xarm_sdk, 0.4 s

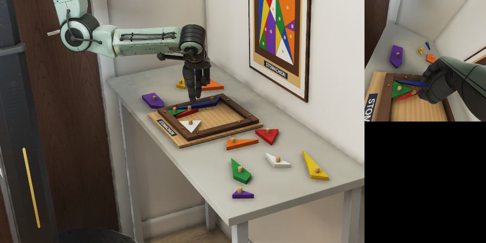R 434 -148 70, -2 3 -100, 59 80 1, 22, tips 20 35 149, 30 76 150, 8 77 150, -13 48 79. Base. Camera -394 -1739 834, 40 81 -43, 88 -47 -6
arm.set_servo_cartesian([433.5, -148.5, 69.7, 179.3, -1.6, 143.6])
arm.set_gripper_position(163)
arm.move_thumb(19.6, 35.3, 148.7)
arm.move_index(30.4, 76.4, 150.0)
arm.move_middle(7.7, 76.7, 149.9)
arm.move_ring(-13.2, 48.4, 79.0)
base.move(0.0, 0.0, 0.0)

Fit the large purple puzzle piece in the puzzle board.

arm.set_servo_cartesian([465.8, -132.8, 70.1, 179.6, -1.5, 109.2])
arm.set_gripper_position(167)
arm.move_thumb(19.6, 35.0, 148.7)
arm.move_index(30.4, 76.3, 150.0)
arm.move_middle(7.7, 77.3, 149.9)
arm.move_ring(-13.2, 48.3, 78.9)
